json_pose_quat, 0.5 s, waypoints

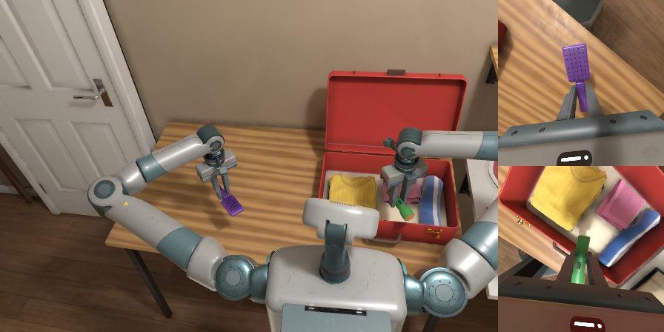R 466 -206 933, -1 0 -100, 42 -91 0, 27. L 470 377 937, 0 0 -100, -64 77 0, 21. Base. Camera -443 27 2050, 67 18 -72, 14 -98 -11
{"right": {"position": [0.466, -0.206, 0.933], "rotation": [0.001, -0.977, -0.212, 0.002], "gripper": 0.027}, "left": {"position": [0.470, 0.377, 0.937], "rotation": [0.000, -0.340, 0.940, 0.001], "gripper": 0.021}, "base": [0.000, 0.000, 0.000]}

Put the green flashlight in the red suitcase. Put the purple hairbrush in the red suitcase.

{"right": {"position": [0.524, -0.260, 0.901], "rotation": [0.001, -0.999, 0.037, -0.002], "gripper": 0.022}, "left": {"position": [0.498, 0.209, 0.942], "rotation": [0.002, -0.166, 0.986, 0.000], "gripper": 0.016}}
